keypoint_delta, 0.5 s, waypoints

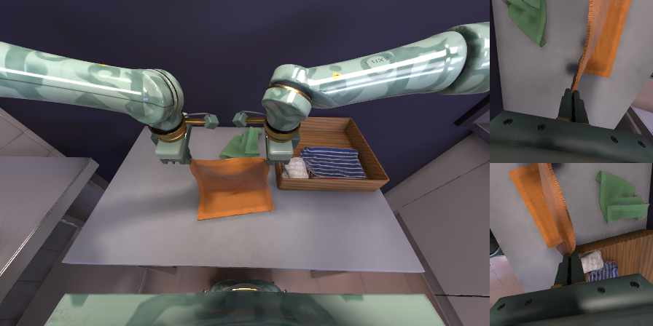R 71 347 282, -1 99 16, 0 -16 99, 3. L -160 347 286, -5 98 18, -1 18 -98, 2. Base. Head 0 52. Camera 1338, 0 79 62, 100 0 0

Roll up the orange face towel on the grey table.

R498544548503500504503502496 L500544550500500500500503491 B500500500 E501500
